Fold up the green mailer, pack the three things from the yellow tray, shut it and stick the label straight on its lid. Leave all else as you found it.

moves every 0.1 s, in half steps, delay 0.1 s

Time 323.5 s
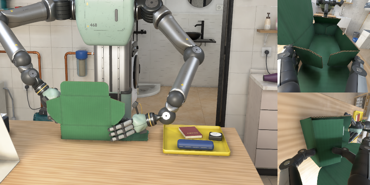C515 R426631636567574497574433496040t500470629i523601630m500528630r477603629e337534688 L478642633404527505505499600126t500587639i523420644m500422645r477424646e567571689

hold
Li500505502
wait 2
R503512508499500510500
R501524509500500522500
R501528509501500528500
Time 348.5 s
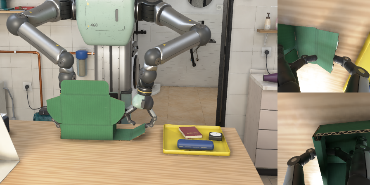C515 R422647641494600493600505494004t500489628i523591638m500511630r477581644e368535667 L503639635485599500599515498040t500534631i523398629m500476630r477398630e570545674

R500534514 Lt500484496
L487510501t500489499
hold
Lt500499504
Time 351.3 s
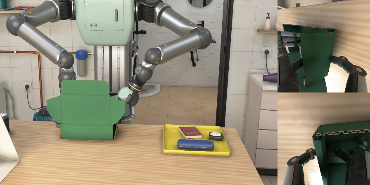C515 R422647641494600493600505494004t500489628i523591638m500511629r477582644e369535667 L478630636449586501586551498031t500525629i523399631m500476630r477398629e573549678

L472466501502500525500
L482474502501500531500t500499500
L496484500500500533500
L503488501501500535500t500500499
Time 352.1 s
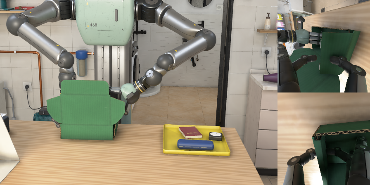C515 R422647641494600493600505494004t500489628i523591638m500511630r477582644e369535667 L472620636419558502558582498031t500524628i523399631m500476631r477398629e580553687

L482496502500500519500
L479498501501500509500t500501500
L488498500t500501500
Lt500501500
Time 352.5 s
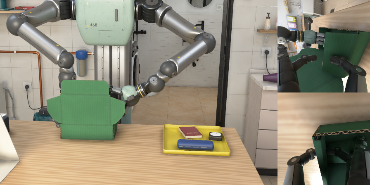C515 R422647641494600493600505494004t500489628i523591638m500511630r477582644e369535667 L470619636411546503546589499031t500525629i523399631m500476631r477398629e580556689

Lt500501500
L500500500
hold
hold
L498502501
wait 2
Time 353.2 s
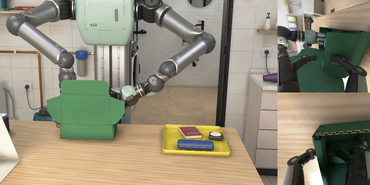C515 R422647641494600493600505494004t500489628i523591638m500511630r477582644e369535667 L469619636411546503546589499032t500526629i523399631m500476631r477398629e579556689

hold
L516512499499500510500t500505501m500497500
L535526499500500519500t500506501m500496500
L542534499t500507501
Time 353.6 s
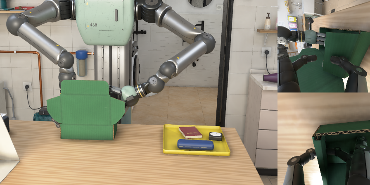C515 R422647641494600493600505494004t500489628i523591638m500511630r477582644e369535667 L470620636410543503543590498033t500526629i523399631m500476631r477398629e580557690

L535536499502500506500
L521538499t500504500
L509540499
L500538500499500498500
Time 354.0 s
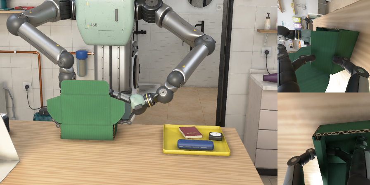C515 R422647641494600493600505494004t500489628i523591638m500511630r477582644e369535667 L477627636407537503537593499042t500531629i523399631m500472631r477398629e580559692

L494532502498500494500t500501501
L493520500500498481500t500499500
L493508500499498469500t500498500i500499499m500507498r500501501
L493502500499500465500t500493498i500502501m500515494r500505505
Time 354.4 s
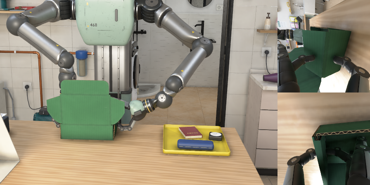C515 R423647641494600493600505494004t500489628i523591638m500511630r477582643e369535667 L477634636410543503543590499044t500533629i523399631m500471631r477398629e577561690

L492502503498502463500t500497500i500497497m500501500r500500499
L494504502500500462500m500497502r500499499e488474467
L494506502500500462500i500497498m500493504r500496497
L491506501499500465500i500497498m500494503
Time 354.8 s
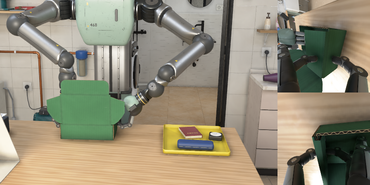C515 R423647641494600493600505494004t500489628i523591638m500511630r477582643e369535667 L476635636425566502566575498036t500529629i523401632m500476628r477401632e577556685

L491510501500500462500i500497497m500496502r500497498
L494510502500500462500
L496510500500502462500
L496510500500502462500i500496497
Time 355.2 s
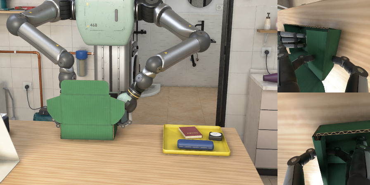C515 R423647641494600493600505494004t500489628i523591638m500511630r477582643e369535667 L475637636445583501583555498042t500529629i523400631m500470631r477397629e571552678

L494508499499500465500m500501501
L497506499499500477500i500497497m500502501
Li500499499
Lm500503500
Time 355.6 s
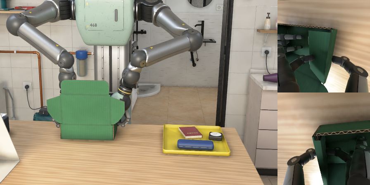C515 R422647641494600493600505494004t500489628i523591638m500511630r477582643e369535667 L474638636465594501594535497042t500529629i523397629m500469631r477398630e561550670

hold
hold
Lm500502499
Rt500511493m500482489r500497501 Lt500499500
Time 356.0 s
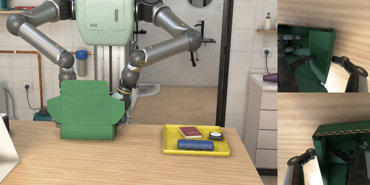C515 R423647641494600493600505494004t500489628i523591638m500511630r477582643e369535667 L475639636466594501594534497041t500529629i523397629m500471631r477398630e561550669

R498528515t500504497i500499501m500492496r500499500 L501502502500500496500t500495500m500501500
R498524515t500499500i500499500m500499500r500500501 L501504502499500491500
R498520515i500499500m500501500r500499501 L500504500500500488500
R500516514t500499500i500499500r500499501 L500504500500500488500t500497500
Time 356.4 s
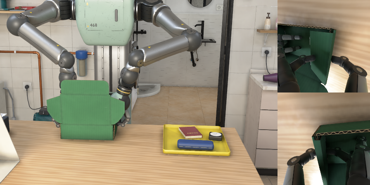C515 R422647641493600494600506494005t500488629i523592638m500512630r477583643e369535666 L475639636469595501595531497037t500527629i523397629m500472631r477398630e559550669

R501512513t500499500i500501499m500501500r500499501 L500504500500500488500t500499499i500502502m500506498r500500499
R501510513t500497500i500502499m500502500r500497501 L500504500500500488500t500500499i500504503r500501501
R501508513t500492500i500505496m500506500r500503498 L501504502500500488500t500500499m500507498r500501501
R500504514t500487500i500504497m500510500r500509494 L501504502499500487500t500499499i500503502
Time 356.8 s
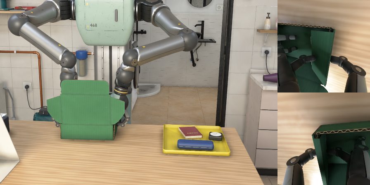C515 R422647641491599495599509495009t500487629i523591638m500514630r477584643e371535666 L475640636477597501597523497034t500525629i523398630m500474630r477400632e555550666

R498494515506494506500i500508493m500510500r500512493 L501506502499500484500t500498499i500503502
R497484514507494493500t500493500i500508493m500506500r500514491 L501510502500500481500t500497499r500501500e455490479
R495476508506496487500i500507495r500513490 L502512503499500479500i500502502e448482474
R493474504504498483500i500505496r500507494 L502512503498500478500t500498500m500503500e449480476
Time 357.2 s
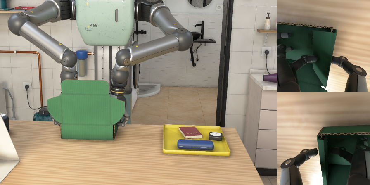C515 R422645643492600498600508497030t500476629i523595636m500523630r477596635e369534666 L476641636488599500599512497030t500524628i523403633m500477629r477401632e548548662

R497474502503500482500i500504496 L502510503493500485500t500498500m500503500r500502502e467488486
R500474500501500480500i500504496r500501499 L503508505487500494500
R503474498501500480500 L505508508481500500500t500497500m500503500
R504476495499500479500 L506508510479500504500t500497500i500501501m500504500r500502502
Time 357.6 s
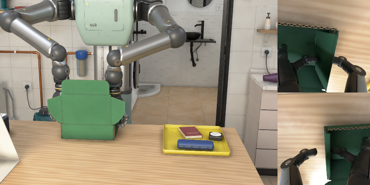C515 R421639643506600500600494498031t500474629i523600631m500524630r477603629e359531670 L476643636499600495600501497026t500523628i523403634m500479628r477402633e542545659

R504476495499500479500 L504506510479500504500t500496499i500502501m500505499r500501500
R502476496500500481500 L503506508479500504500t500496499m500506499
R503474493500500478500 L503508508479502504500t500496499i500502501m500507499r500499499
R505474492500500478500 L504508510479502504500t500495498i500501501m500507498r500497498e521522518
